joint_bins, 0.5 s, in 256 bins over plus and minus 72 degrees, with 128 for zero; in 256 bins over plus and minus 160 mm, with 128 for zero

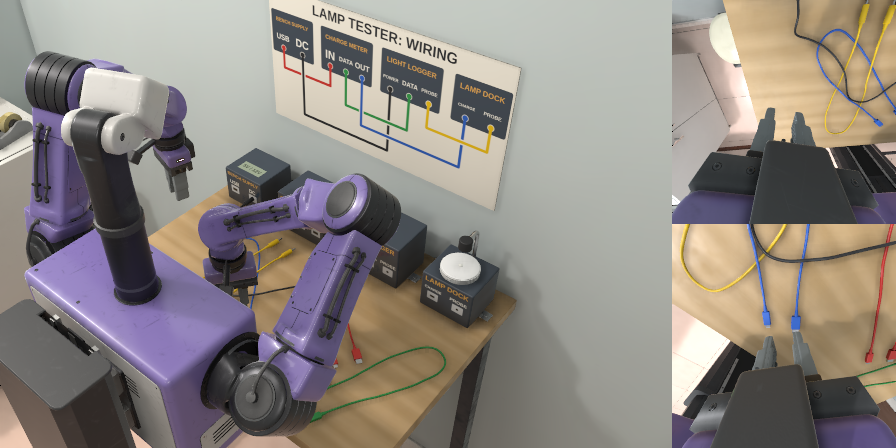R joints 130 0 67 117 -40 -66 64, 281 69 80, 0 0 -100, 80 -60 -1, 26. L joints 168 -1 -21 121 23 -57 -27, 405 359 157, 0 -1 -100, -30 -95 1, 26. Torso joints 719. Base. Camera -326 -681 1104, 59 48 -65, 63 -78 0

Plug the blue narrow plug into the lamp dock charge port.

109 132 139 127 116 109 61 70 128 128 128 128 128 128 128 70 128 128 128 128
